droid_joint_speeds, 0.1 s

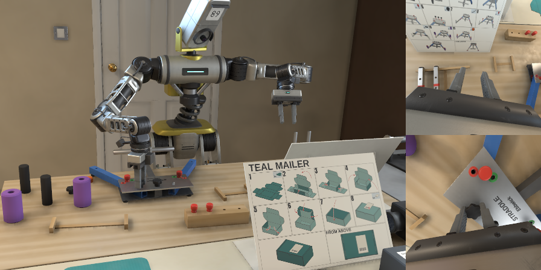R joints 43 39 -38 82 53 -100 145, 495 -306 60, 0 0 -100, -84 54 0, 30. L joints 77 77 -70 126 71 -69 36, 457 275 253, 57 -15 -81, -26 -97 -1, 36. Torso joints 419. Base. Camera 1925 -550 670, -91 30 -28, 30 95 4

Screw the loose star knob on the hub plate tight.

[0.00, 0.00, 0.00, -0.01, 0.00, 0.01, -0.01, 0.60, 0.00, -0.01, 0.00, 0.00, 0.00, -0.01, 0.01, 0.67, 0.000, 0.000, 0.000, 0.00]
